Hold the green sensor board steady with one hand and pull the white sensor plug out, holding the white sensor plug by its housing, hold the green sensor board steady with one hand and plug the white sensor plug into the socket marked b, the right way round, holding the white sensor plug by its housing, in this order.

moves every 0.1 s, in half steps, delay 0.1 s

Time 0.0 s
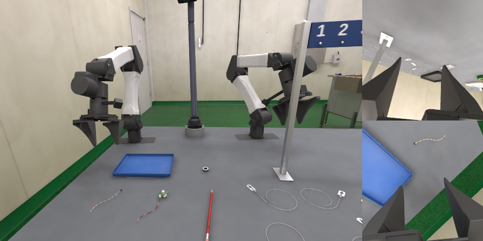C517 R435563384504596472440480423075 L601561421512585449595505531075

hold
R504500498499494502500 L490496497501500503500
R507502495500486504495 L475490491501498510494
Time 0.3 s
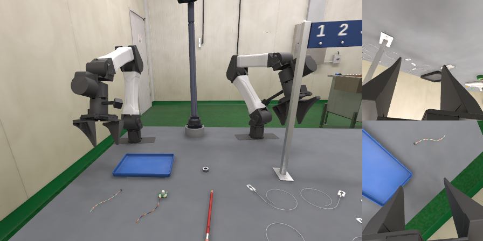C517 R435563384504596472440480423075 L600561420512585450595505531075

R512504491500476509500 L457478487503496515500
R520506486499468513497 L441466483504496521496
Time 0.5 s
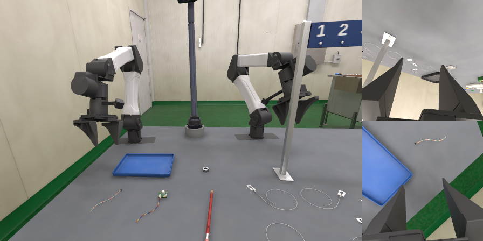C517 R436563384503596473444479420070 L598560420509586450595508531069

R522504482497462517500 L429462483507494525500
R522502482495458518496 L424464484508494526496
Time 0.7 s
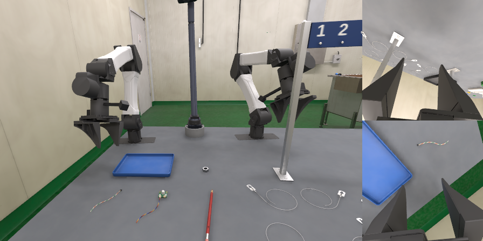C517 R437564383502596473453477415067 L593557418504587451594514532065

R521502484495456518500 L422468488510494527500
R522504485497456517497 L423468490513494526494
